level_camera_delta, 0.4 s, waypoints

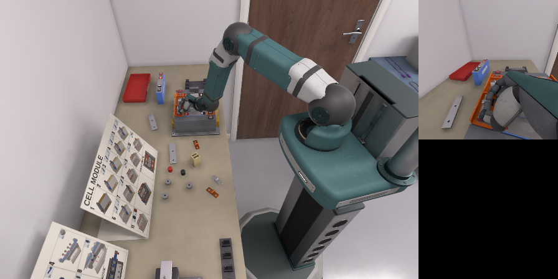R -162 837 971, -73 68 1, 1 0 100, 0, tips 18 35 106, 19 56 108, 7 43 67. Base. Camera 936, -1 74 67, 100 1 0

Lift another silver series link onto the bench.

R500476500500500500501t501504497i501495498m500500497 B500500500
